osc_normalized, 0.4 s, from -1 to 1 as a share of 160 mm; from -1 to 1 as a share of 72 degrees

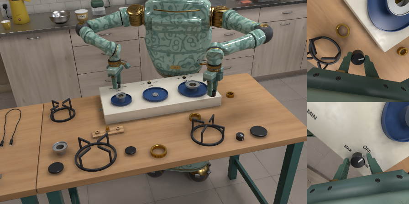R 353 -303 81, 0 1 -100, 99 -12 0, 48. L 476 219 142, 0 0 -100, -86 51 0, 35. Base. Camera 1862 205 947, -83 -17 -53, -18 98 -4

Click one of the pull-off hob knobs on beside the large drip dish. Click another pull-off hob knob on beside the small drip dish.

[-0.002, -0.001, 0.086, 0.000, 0.000, 0.000, 0.12, 0.000, 0.000, 0.000, 0.000, 0.000, 0.000, 0.56, 0.000, 0.000, 0.000]
